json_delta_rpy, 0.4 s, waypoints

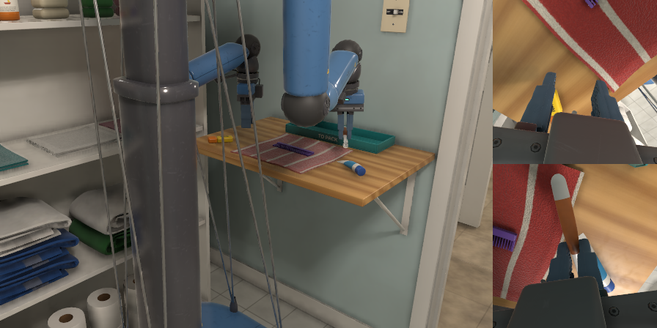R 431 -126 78, 10 -1 -100, 52 -85 6, 12. L 338 159 78, 0 -1 -100, -84 -54 0, 44. Base. Camera -678 -745 447, 70 62 -35, 67 -74 1

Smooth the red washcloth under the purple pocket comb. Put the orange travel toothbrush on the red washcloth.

{"right": {"position": {"x": -34.7, "y": 64.1, "z": -1.5}, "rotation": {"roll": -4.7, "pitch": -2.1, "yaw": 29.0}, "grip": 0.07}, "left": {"position": {"x": -28.8, "y": 79.0, "z": -18.5}, "rotation": {"roll": 0.6, "pitch": -0.1, "yaw": 18.7}, "grip": 0.50}, "base": {"forward": -0.5, "left": 0.0, "turn_left": 0.0}}
